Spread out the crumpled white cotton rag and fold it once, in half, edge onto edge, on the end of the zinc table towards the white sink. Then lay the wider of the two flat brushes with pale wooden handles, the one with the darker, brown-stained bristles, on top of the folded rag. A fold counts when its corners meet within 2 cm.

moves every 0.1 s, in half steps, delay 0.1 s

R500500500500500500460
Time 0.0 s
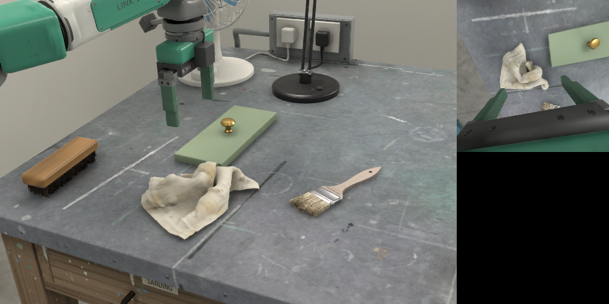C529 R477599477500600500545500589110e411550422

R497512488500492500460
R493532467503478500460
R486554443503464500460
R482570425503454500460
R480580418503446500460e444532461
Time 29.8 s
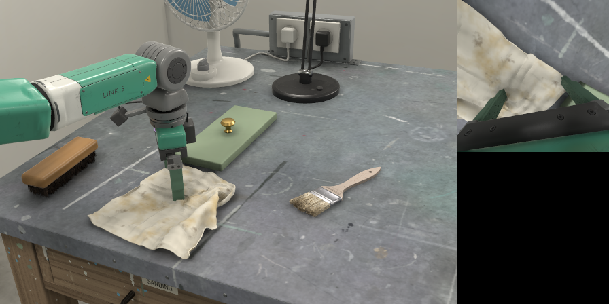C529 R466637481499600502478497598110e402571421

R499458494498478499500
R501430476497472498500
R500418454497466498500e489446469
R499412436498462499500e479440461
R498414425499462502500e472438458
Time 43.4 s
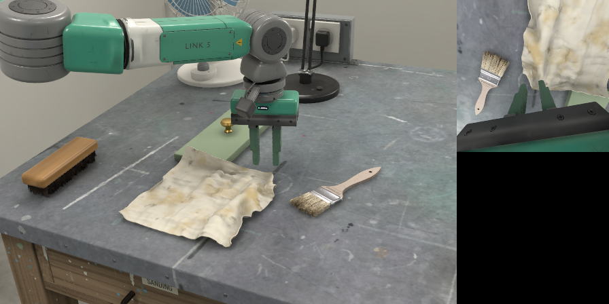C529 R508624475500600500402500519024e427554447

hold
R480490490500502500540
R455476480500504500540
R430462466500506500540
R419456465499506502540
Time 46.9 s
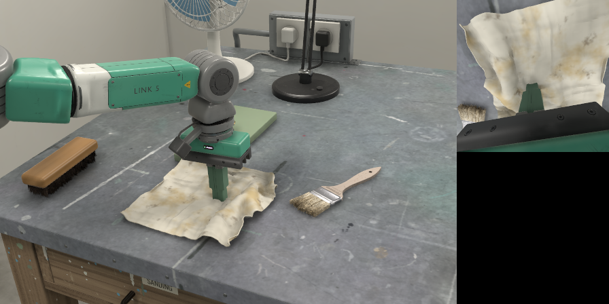C529 R487637465502600499410502543002e410563426

hold
hold
R488506496500500500540
R477506490500500500540
R469506488500500500540
R468506485500500500540
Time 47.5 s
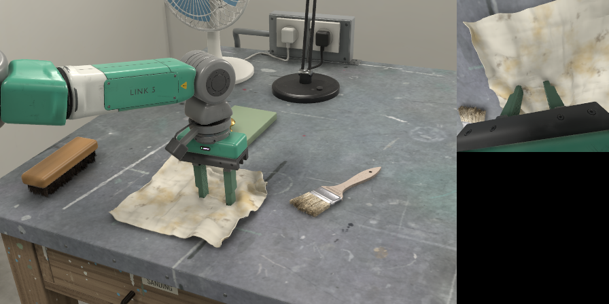C529 R485637464502600500410502543043e409563424

R470506487500500500540
R470506487497500500535
R471506488
R476504489498496499500
R483490492500484500500
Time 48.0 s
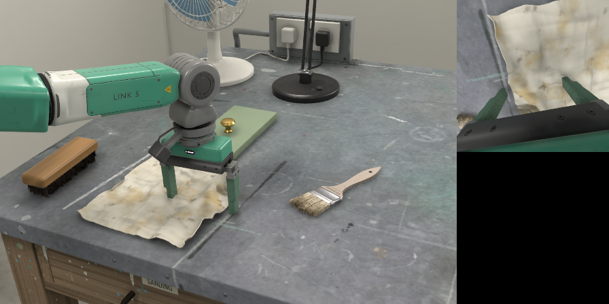C529 R479637461502600499410502543110e404563420

R491470495502470501500
R493444499500452503500
R488426499500438503500e499446482
R478422498500428503500
R473422499500424500500
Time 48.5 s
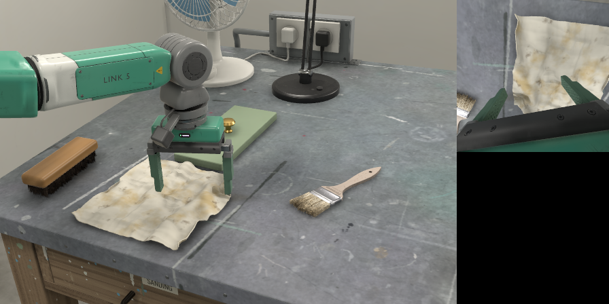C529 R476626461500600500400500510110e402558416

R467422500500424500500
R467424500500426500500
R470428499502430501500e480456480
R473436499502436501500e482458484
R480452500499452502500
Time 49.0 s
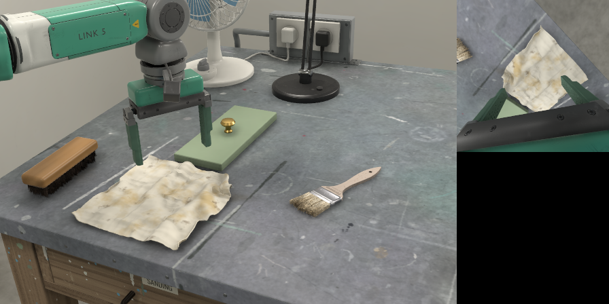C529 R469608460501600500413501451110e398547411

R486466499499468502500
R493484499500484500500
hold
hold
hold
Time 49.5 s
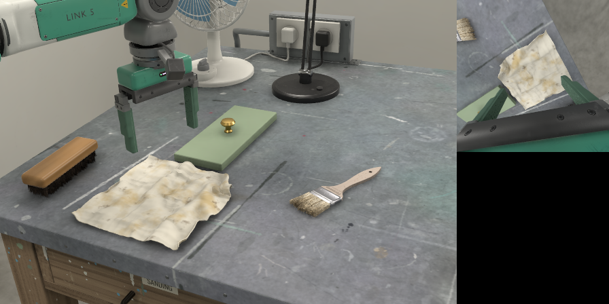C529 R466602460500600500424500435110e396542409

R513528500500502500460
R524558501500502500460
R537588501501502498460
R542600502501502498460e522552524
R540608501501502498460e524552528
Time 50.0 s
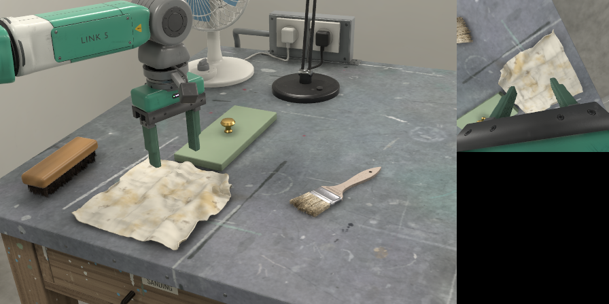C529 R471614460500600500424501436059e398547411

R535604504501502498460e521550529
R525588504501502498478e514544524
R514566505e509532517
R508546503500500497500
R505534504
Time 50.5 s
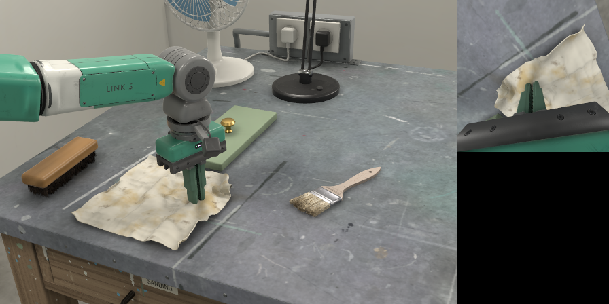C529 R477635461500600501423501437004e403558417

hold
R502508501
R497508500500500500497
hold
R497508500500500500506
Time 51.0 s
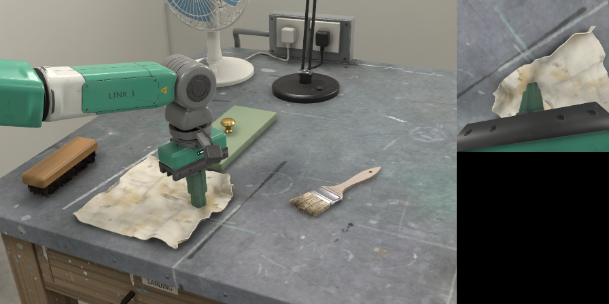C529 R478637461501600501423502436000e404560418

hold
hold
R497508500
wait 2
R508508509500498500540
R518508516500498500540
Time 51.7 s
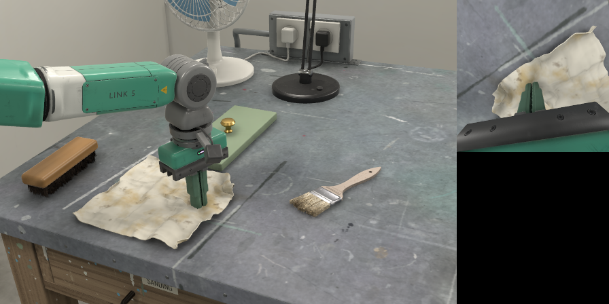C529 R478637461502600501423502436002e404560419

R526506525500496500540
R524508524502496501540
R523508523502496501540
R523506523501496498540
R518506522501496498528
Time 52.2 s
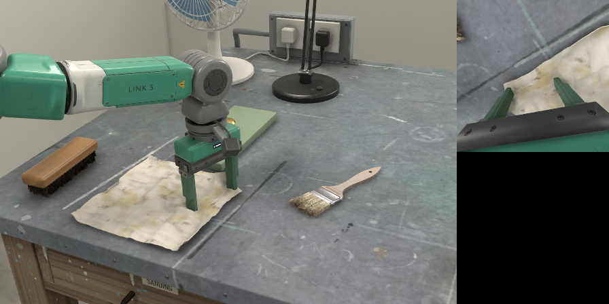C529 R484637467501600501425501434091e409560424

R516504518
R510484513500496500500
R501458506500494500500e506472495
R485426493500490500500
R468408483500488500500
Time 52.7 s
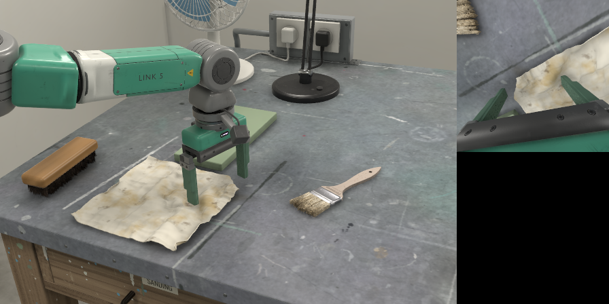C529 R486632470500600500428500431110e413558427

R451400475500486500500
R442402473499486502500e455450447
R442408473499486502500e457446451
R447418474500488503500
R459438478502490501500
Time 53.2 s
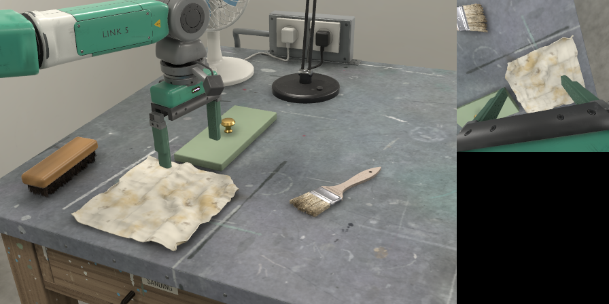C529 R475610464501600500436500423110e405546416

R471456485502494501500
R485478493
hold
hold
hold
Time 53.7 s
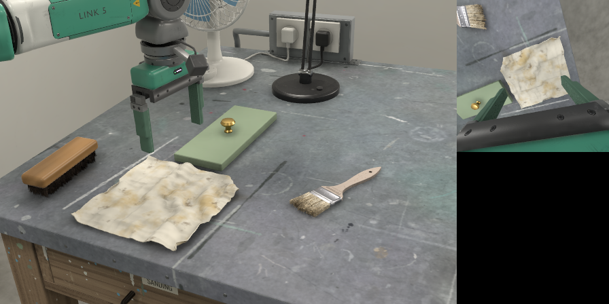C529 R470602462500600500439500421110e399542411

R491526505
R480554512
R467582520e490538497
R462596523
R466604521
R471604518
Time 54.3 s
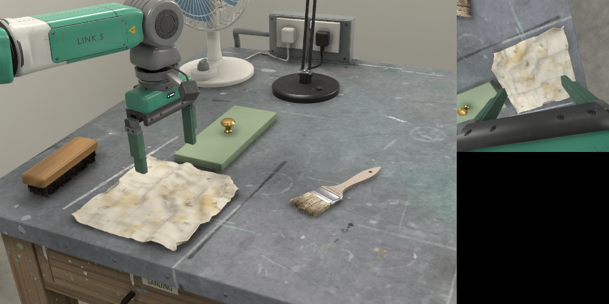C529 R465616465500600500438500421110e398548411

R484588511
R492570504
R497550500e499520507
R498536499500502500500
R498518493500512500500
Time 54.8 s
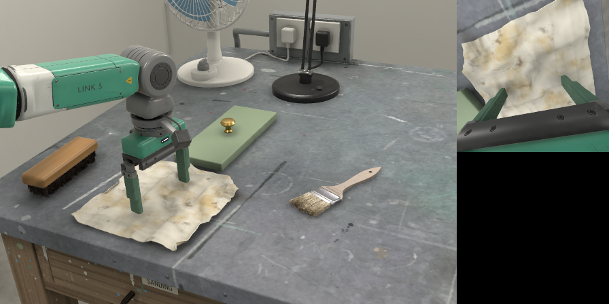C529 R461635467500600500439500421110e396559412

R494508488500526500500
R488504480500540500500
R484504475500550500500
R484504472500554500500
R484504475500556500500
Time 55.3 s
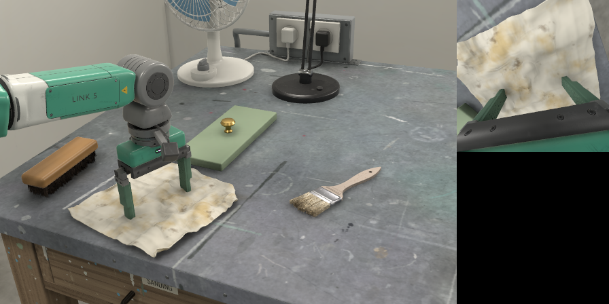C529 R459637464500600500422500437110e393561411

R488504480500556500500e479510491
R490504487500554500500
R495504494500554500500
R495504496500554500500
R497504498500556500500
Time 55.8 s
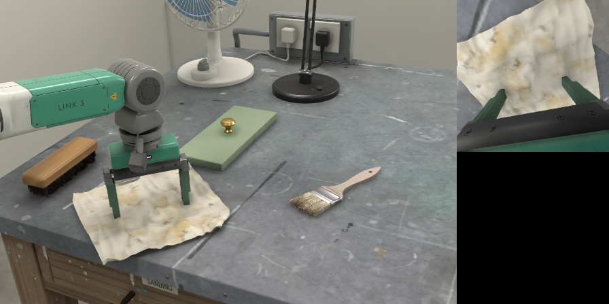C529 R457637460500600500403500476110e388564409

R497504498500556500500
R497504500500556500500
R497504500500554500500
R497504500500554500500e495516504
R498504499500556500500
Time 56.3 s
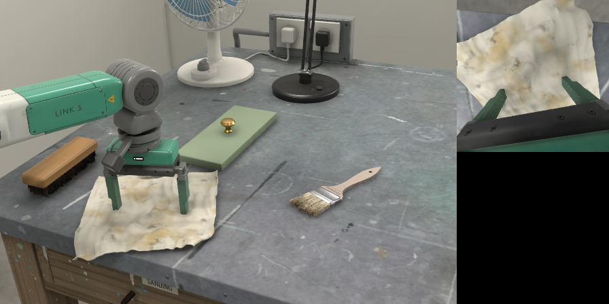C529 R457637459500600500402500521110e386569410

R498504499500556500500
R497504498500556500500
R495504496500554500500
R495504494500554500500
R493504492500554500500
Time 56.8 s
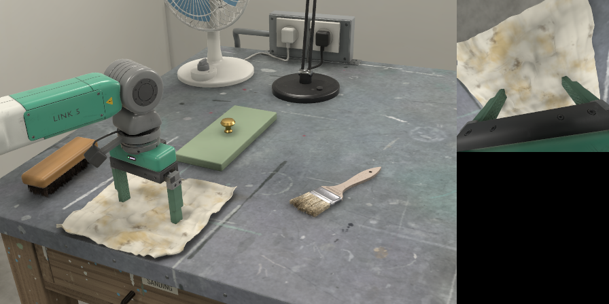C529 R456637459500600500421500561110e384573411

R493504492499556502500e488516503
R493504492499556502500e489514504
R495504494500556500500
R496504495500554500500
R498504499500556500500
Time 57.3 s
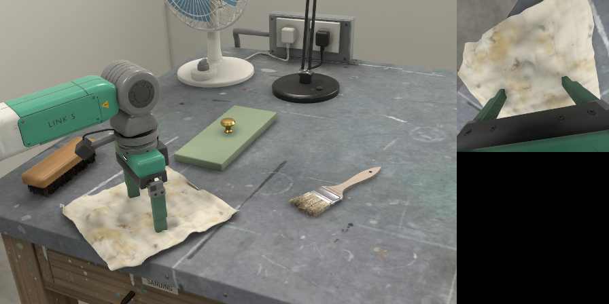C529 R455637457500600500455500589110e381577412

R502504507500556500500
R505504514500556500500
R507504521500554500500e511520519
R510504523502554501500
R512504524500554500500
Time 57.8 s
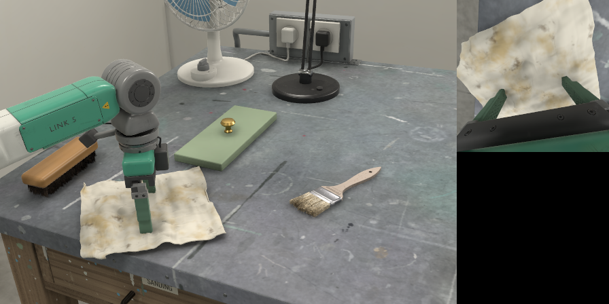C529 R456637459500600500498500600110e381583416

R512504527500556500500
R511504529500556500500
R512504527500554500500
R510504526500550500500e516518522
R510500523500542500500
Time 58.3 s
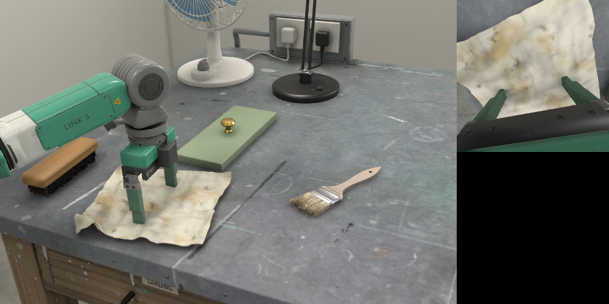C529 R459637465500600500541500591110e385589422

R507484513
R502460507500506500500e516474489
R493430502500494500500e521432460
R486410502500490500500e524396443
R475400506502488501500e522376439
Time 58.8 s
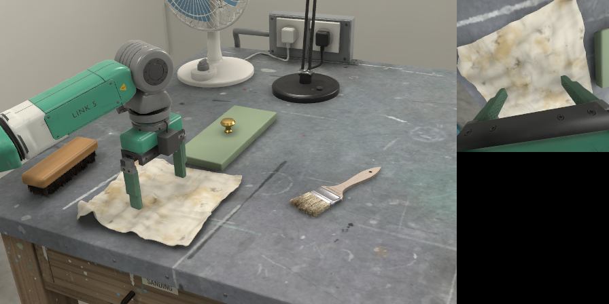C529 R460631468501600500556500583110e388585421

R470398509502488501500e515388451
R468404508500488503500e511408466
R473414509502488501500e508414473
R479436507e505432481
R485456503500494500500e501458488
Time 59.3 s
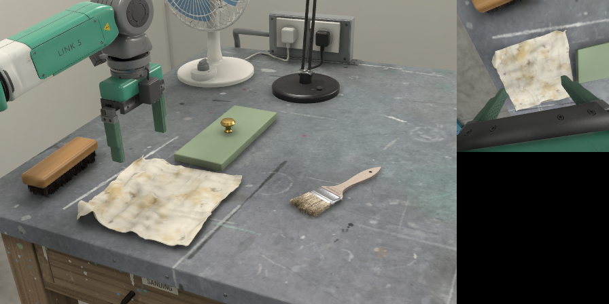C529 R454610470500600500549500587110e392561410

R492478504
hold
hold
hold
R497520478500500500460
